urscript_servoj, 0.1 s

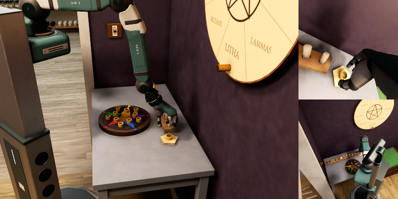R joints 55 78 93 -26 5, 378 -428 74, 2 7 -100, 51 -86 -5, 27, tips 15 17 124, 15 76 125, 7 43 74. Torso joints 895. Base. Camera -519 -1061 782, 68 57 -46, 64 -77 1
servoj([0.9661, 1.3634, 1.6308, -0.4478, 0.0919])
rq_move(183)
set_thumb([0.015, 0.017, 0.124])
set_index([0.015, 0.076, 0.125])
set_middle([0.007, 0.043, 0.074])
set_torso([0.895])
set_base([0.000, 0.000, 0.0000])

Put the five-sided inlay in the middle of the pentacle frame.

servoj([0.9895, 1.4136, 1.5429, -0.4063, 0.0617])
rq_move(182)
set_base([0.000, 0.000, 0.0003])
